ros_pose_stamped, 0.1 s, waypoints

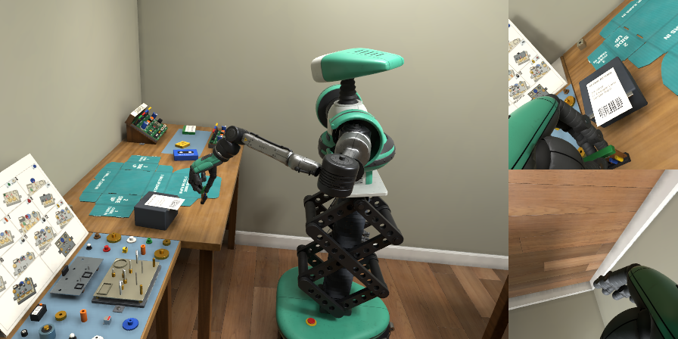R -200 -287 452, -95 32 -1, -20 -63 -75, 96, tips 15 -12 123, 21 106 124, 4 106 125, -13 107 122, -28 104 102. L 529 327 954, -1 1 -100, -100 -2 1, 3, tips 15 -36 124, 24 -53 126, 7 -56 125, -10 -43 55, -22 -42 51. Base. Camera 317 1468 1546, 4 -91 -41, -99 -8 7
right_pose: {position: {x: -0.1998, y: -0.2870, z: 0.4516}, orientation: {x: -0.686, y: -0.185, z: 0.586, w: 0.389}}
right_gripper: {position: 0.0960}
right_thumb: {thumb_x: 0.0150, thumb_y: -0.0121, thumb_z: 0.1230}
right_index: {index_x: 0.0211, index_y: 0.1057, index_z: 0.1242}
right_middle: {middle_x: 0.0040, middle_y: 0.1064, middle_z: 0.1253}
right_ring: {ring_x: -0.0125, ring_y: 0.1068, ring_z: 0.1216}
right_little: {little_x: -0.0281, little_y: 0.1044, little_z: 0.1022}
left_pose: {position: {x: 0.5294, y: 0.3274, z: 0.9537}, orientation: {x: 0.713, y: -0.701, z: -0.006, w: 0.001}}
left_gripper: {position: 0.0035}
left_thumb: {thumb_x: 0.0147, thumb_y: -0.0362, thumb_z: 0.1241}
left_index: {index_x: 0.0239, index_y: -0.0534, index_z: 0.1256}
left_middle: {middle_x: 0.0068, middle_y: -0.0559, middle_z: 0.1255}
left_ring: {ring_x: -0.0100, ring_y: -0.0434, ring_z: 0.0554}
left_little: {little_x: -0.0220, little_y: -0.0422, little_z: 0.0506}
base: {forward: 0.0000, left: 0.0000, turn_left: 0.000}

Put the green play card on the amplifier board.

right_pose: {position: {x: -0.1998, y: -0.2871, z: 0.4516}, orientation: {x: -0.686, y: -0.185, z: 0.586, w: 0.389}}
right_thumb: {thumb_x: 0.0149, thumb_y: -0.0120, thumb_z: 0.1231}
right_index: {index_x: 0.0211, index_y: 0.1056, index_z: 0.1242}
right_middle: {middle_x: 0.0039, middle_y: 0.1063, middle_z: 0.1253}
right_ring: {ring_x: -0.0126, ring_y: 0.1067, ring_z: 0.1216}
left_pose: {position: {x: 0.5294, y: 0.3274, z: 0.9534}, orientation: {x: 0.717, y: -0.697, z: -0.002, w: -0.001}}
left_gripper: {position: 0.0006}
left_thumb: {thumb_x: 0.0159, thumb_y: -0.0476, thumb_z: 0.1204}
left_index: {index_x: 0.0221, index_y: -0.0465, index_z: 0.1229}
left_middle: {middle_x: 0.0062, middle_y: -0.0505, middle_z: 0.1231}
left_ring: {ring_x: -0.0101, ring_y: -0.0437, ring_z: 0.0553}
left_little: {little_x: -0.0213, little_y: -0.0413, little_z: 0.0511}
base: {forward: 0.0045, left: -0.0028, turn_left: -0.027}
